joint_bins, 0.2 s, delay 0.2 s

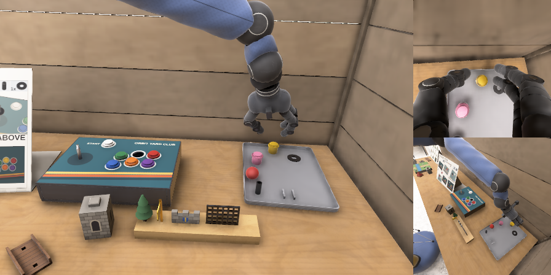R joints 82 40 111 86 51 -32 -68, 275 -1133 83, 17 -53 -83, -80 -57 20, 48, tips 0 -36 176, 15 35 178, -15 35 178. Torso joints 795. Base. Camera -149 -472 443, 65 -60 -47, -67 -75 3

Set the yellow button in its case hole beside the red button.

124 129 134 125 123 127 130 72 128 131 128 128 125 128 128 125 128 128 128 128 128
